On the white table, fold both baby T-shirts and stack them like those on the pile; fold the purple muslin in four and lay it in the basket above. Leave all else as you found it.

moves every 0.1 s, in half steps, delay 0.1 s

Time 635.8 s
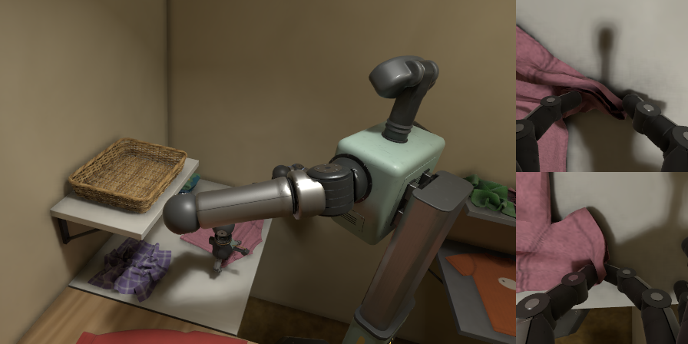C531 R538746565477597506522499598000t500488645i523578645m500504647r477578645e625692524 L502747483506598520466520408037t500528645i523398629m500473646r477398629e476631412

L501490495
L501486495
L503480494
L505472493498498501500
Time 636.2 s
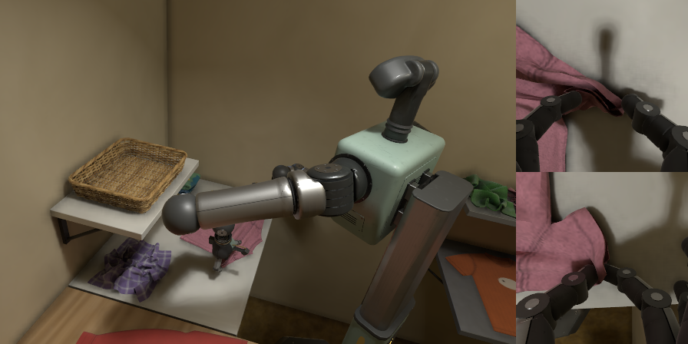C531 R538746565477597506522499598000t500488645i523578645m500504647r477578645e625692524 L502745481506598520466520408037t500528645i523398629m500473646r477397629e476630411

L507464492497498502500
L508462491495498503500
L508462491494498501500
L508464491494498501500
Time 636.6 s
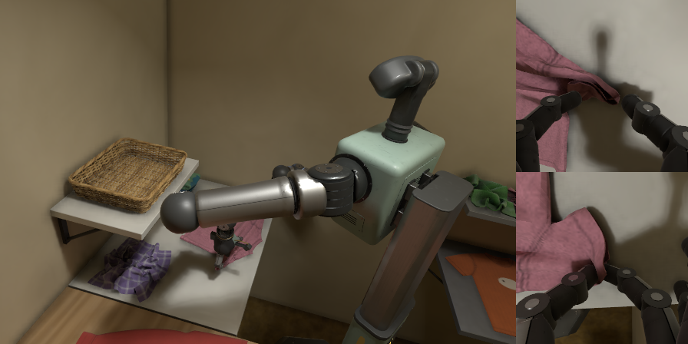C531 R538746565477597506522499598000t500488645i523578645m500504647r477578645e625692524 L503738479504598517467518407037t500528645i523398629m500473646r477397629e475627409

L507464489496498500500e497478502
L507462489496498500500
L508466491497498502500
hold
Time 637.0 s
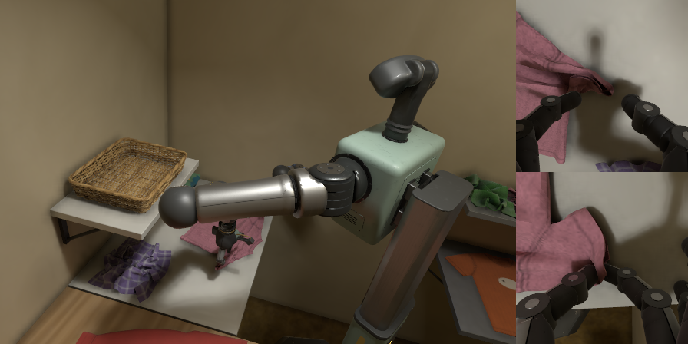C531 R538746565477597506522499598000t500488645i523578645m500504647r477578645e625692524 L504730477504599514468515406037t500528645i523398629m500473646r477397629e475623408

hold
hold
L501500502498514501500t500498500m500502500
L501502502499528503500t500499500m500501500
